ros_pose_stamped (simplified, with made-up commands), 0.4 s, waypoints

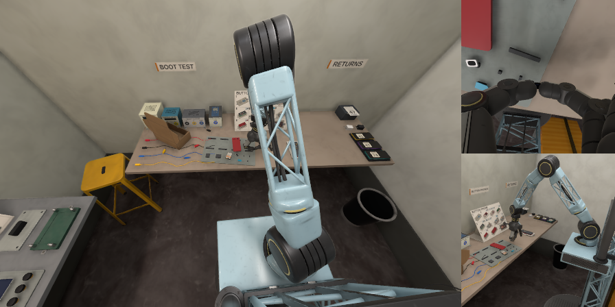R 643 -20 859, 0 -1 -100, 13 -99 1, 2, tips 0 -14 158, 30 114 166, 0 11 160, -30 110 168. Camera 15 197 1639, 61 -6 -79, -9 -100 0
pose: {position: {x: 0.6428, y: -0.0200, z: 0.8586}, orientation: {x: 0.998, y: 0.063, z: 0.001, w: 0.004}}
gripper: {position: 0.0018}
thumb: {thumb_x: 0.0000, thumb_y: -0.0142, thumb_z: 0.1578}
index: {index_x: 0.0303, index_y: 0.1136, index_z: 0.1662}
middle: {middle_x: 0.0000, middle_y: 0.0110, middle_z: 0.1599}
ring: {ring_x: -0.0303, ring_y: 0.1100, ring_z: 0.1679}

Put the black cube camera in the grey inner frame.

pose: {position: {x: 0.6706, y: -0.1688, z: 0.8622}, orientation: {x: 1.000, y: 0.023, z: 0.000, w: 0.000}}
gripper: {position: 0.0000}
thumb: {thumb_x: 0.0000, thumb_y: -0.0128, thumb_z: 0.1567}
index: {index_x: 0.0303, index_y: 0.1140, index_z: 0.1659}
middle: {middle_x: 0.0000, middle_y: 0.0086, middle_z: 0.1586}
ring: {ring_x: -0.0303, ring_y: 0.1101, ring_z: 0.1678}
